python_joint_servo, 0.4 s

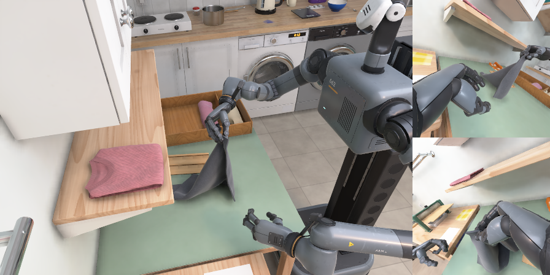R joints 24 40 -23 128 54 -55 73, 544 -11 1056, -6 86 -51, 100 7 0, 0, tips 16 36 124, 24 51 125, 6 49 126, -14 43 56. L joints -12 61 5 116 119 -46 2, 481 236 933, -9 -86 -50, -97 18 -14, 38, tips 17 -19 124, 26 -74 125, 6 -74 124, -13 -40 67. Torso joints 629. Base. Camera 714 732 1699, -12 -76 -64, -98 19 -5
right.servo_j([0.410, 0.697, -0.399, 2.233, 0.934, -0.962, 1.271])
right.gripper.move(0.000)
right.move_thumb(0.016, 0.036, 0.124)
right.move_index(0.024, 0.051, 0.125)
right.move_middle(0.006, 0.049, 0.126)
right.move_ring(-0.014, 0.043, 0.056)
left.servo_j([-0.203, 1.062, 0.083, 2.031, 2.082, -0.807, 0.031])
left.gripper.move(0.038)
left.move_thumb(0.017, -0.019, 0.124)
left.move_index(0.026, -0.074, 0.125)
left.move_middle(0.006, -0.074, 0.124)
left.move_ring(-0.013, -0.040, 0.067)
torso.move(0.629)
base.move(0.000, 0.000, 0.000)

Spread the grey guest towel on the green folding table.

right.servo_j([0.399, 0.699, -0.388, 2.236, 0.951, -0.958, 1.269])
right.move_thumb(0.019, 0.060, 0.116)
right.move_index(0.023, 0.039, 0.121)
right.move_middle(0.006, 0.038, 0.119)
right.move_ring(-0.013, 0.042, 0.057)
left.servo_j([-0.199, 1.055, 0.075, 2.023, 2.083, -0.808, 0.030])
left.gripper.move(0.039)
left.move_middle(0.006, -0.074, 0.125)
left.move_ring(-0.013, -0.041, 0.067)
base.move(0.000, 0.000, -0.001)
